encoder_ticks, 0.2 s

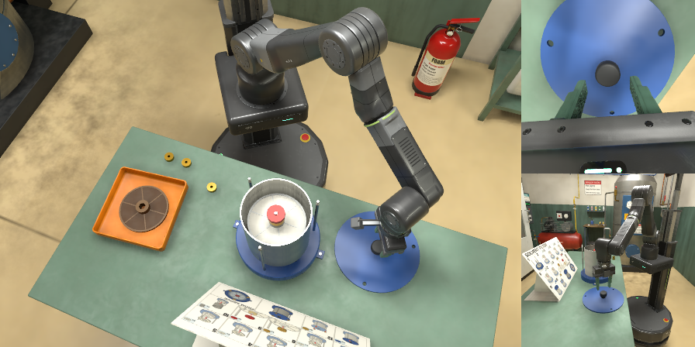R joints -26 57 67 0 57 -57, 632 204 80, -1 -1 -100, -99 12 1, 57. Torso joints 466. Base. Camera 917 -111 1170, -45 4 -89, 20 98 -6
1754,2691,2810,2045,2694,1401,57,466,0,0,2048

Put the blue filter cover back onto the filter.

1754,2690,2815,2046,2688,1402,57,466,0,0,2048
